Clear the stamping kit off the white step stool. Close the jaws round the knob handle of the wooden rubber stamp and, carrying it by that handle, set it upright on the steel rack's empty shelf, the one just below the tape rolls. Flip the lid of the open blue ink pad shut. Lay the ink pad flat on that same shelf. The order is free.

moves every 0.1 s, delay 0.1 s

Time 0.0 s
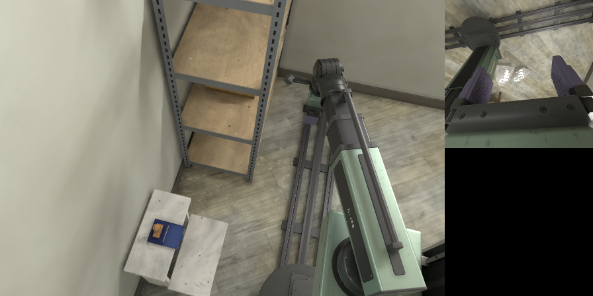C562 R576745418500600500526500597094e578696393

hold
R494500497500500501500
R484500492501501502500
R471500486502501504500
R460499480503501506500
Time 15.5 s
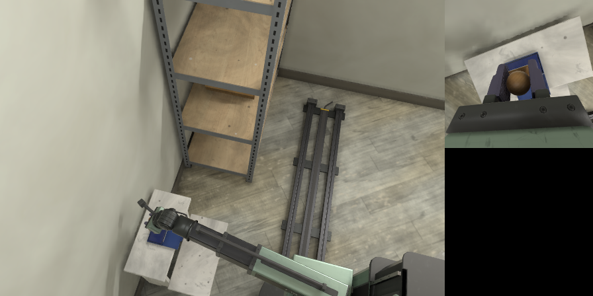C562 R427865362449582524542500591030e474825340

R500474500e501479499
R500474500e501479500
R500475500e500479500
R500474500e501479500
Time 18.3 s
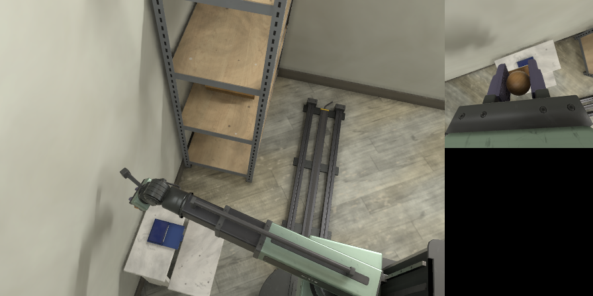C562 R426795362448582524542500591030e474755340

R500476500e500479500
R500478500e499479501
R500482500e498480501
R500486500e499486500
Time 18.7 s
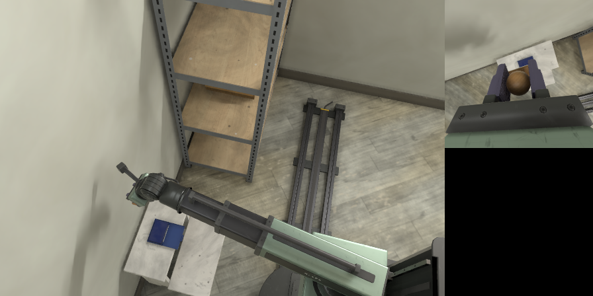C562 R427786362449583524542500591030e474745340

R500491500e500491500
R500495500e500495500
hold
hold
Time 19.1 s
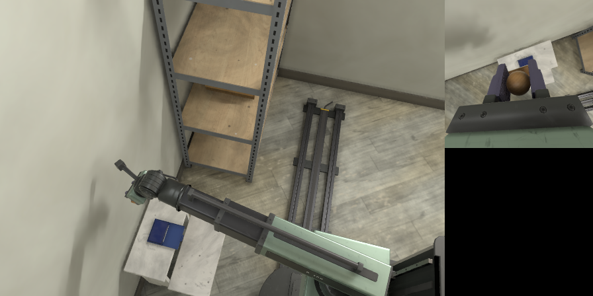C562 R427783362450583524542500591030e474743340

hold
B500497500
B500487500
B500473500
B500460500
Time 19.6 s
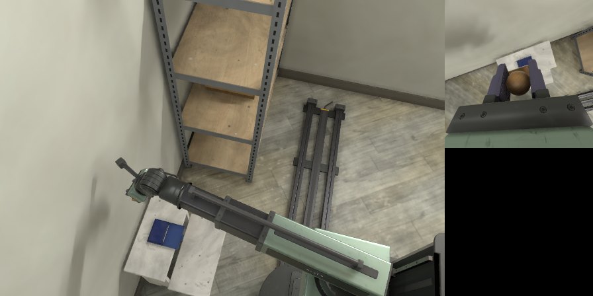C562 R428783368450583524542500591030e475743346

B500451501
B500445501
B500441500
B500441500
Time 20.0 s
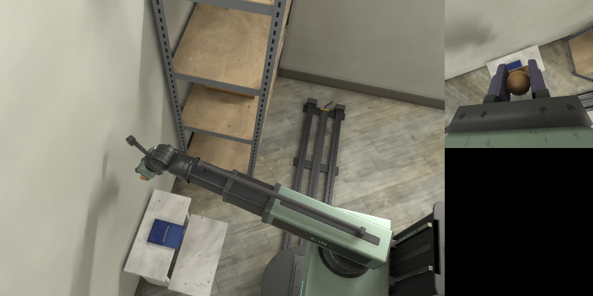C562 R434783391449583523542500591030e481743369

B500445501
B500452501
B500462500
B500475500
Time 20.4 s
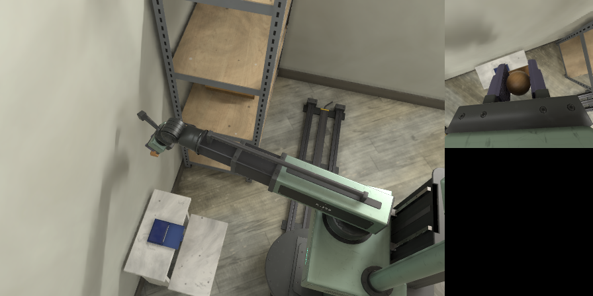C562 R440783412449583523542500591030e487743390

B500488500
hold
hold
hold
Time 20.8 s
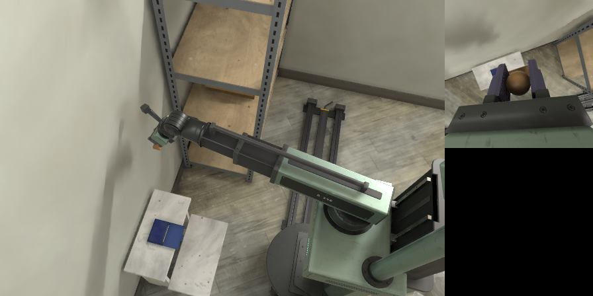C562 R440783415449583523542500591030e488743393

hold
hold
R511500503500499500500
R524500507500497500500
R537499511500496500500
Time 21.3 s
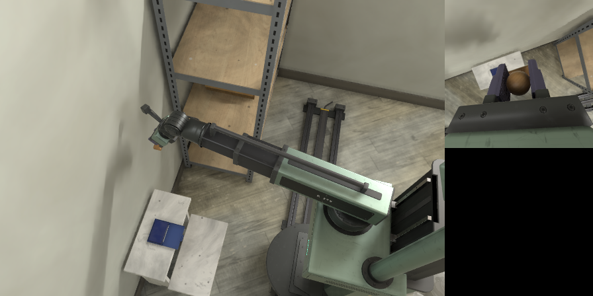C562 R444783416449583523541500591030e493743394

R546500513500495500500
R550500514500495500500
R551500515500495499500
R551501515500494499500
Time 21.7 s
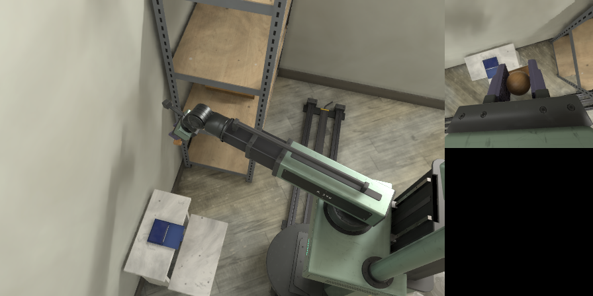C562 R464783422447583519534500594030e514743400

R550501515500494500500
R550500515500495500500
R551500514500495499500
R551501514500495499500
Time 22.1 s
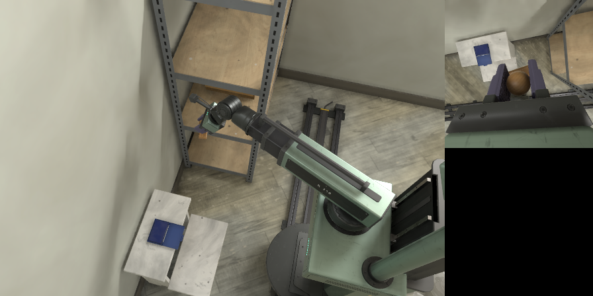C562 R484783427446583514526500597030e529743404

R550501515500496499500
R550501515500496499500
R551500515500496499500
R551500515500497499500
